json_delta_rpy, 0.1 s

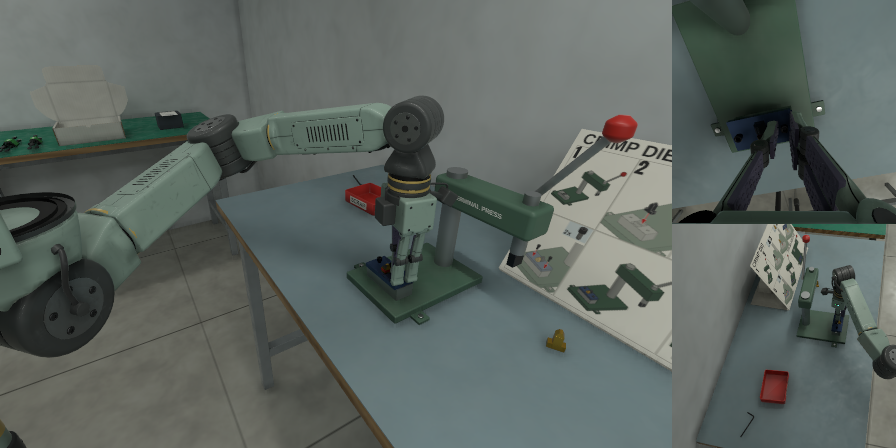R 654 -229 67, 0 0 -100, -52 -85 0, 14. Base. Camera 211 -467 416, 67 58 -47, 65 -76 -1

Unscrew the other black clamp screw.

{"arm": {"position": {"x": -0.1, "y": 0.0, "z": 0.5}, "rotation": {"roll": 0.0, "pitch": 0.0, "yaw": -12.2}}}
